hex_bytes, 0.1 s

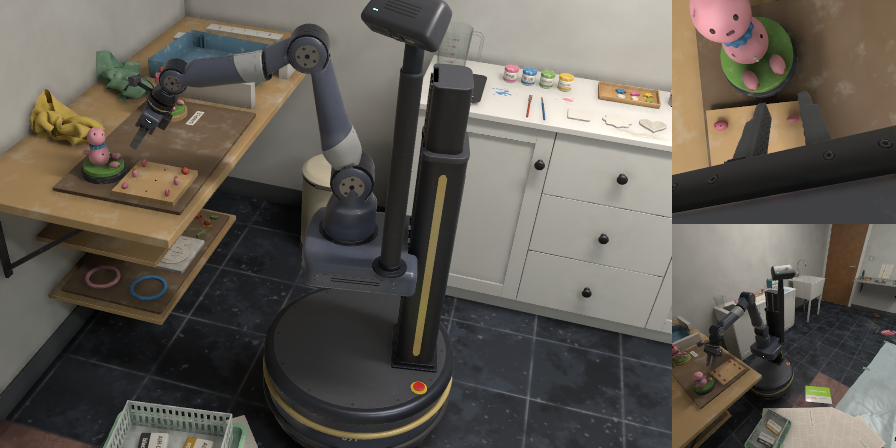R -465 991 1755, -51 86 7, 10 -2 100, 31. Base. Camera 1095, 3 57 82, 100 -5 0

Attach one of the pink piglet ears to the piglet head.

78680180E7A67EF895B6F800800800
